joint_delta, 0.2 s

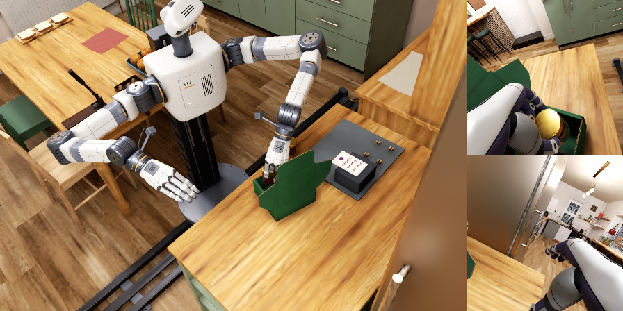R joints 95 78 -75 109 88 -40 24, 590 -300 353, 42 37 -83, 84 19 51, 96, tips 15 -12 123, 21 106 124, 4 106 125, -13 107 122, -28 104 102. L joints 106 35 -111 98 109 -39 8, 551 31 159, -16 -13 -98, -63 78 0, 34, tips 15 -13 124, 15 -79 125, 6 -45 63, -10 -43 56, -22 -42 51. Torso joints 659. Base. Camera 1327 -473 1288, -60 29 -74, 54 83 -12

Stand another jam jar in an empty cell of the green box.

R500500500501499499501500t500500500i500500500r500500500l500500500 L492499496500492509501485t501484498i501515498m500500500r500501500l500500500 B500500500
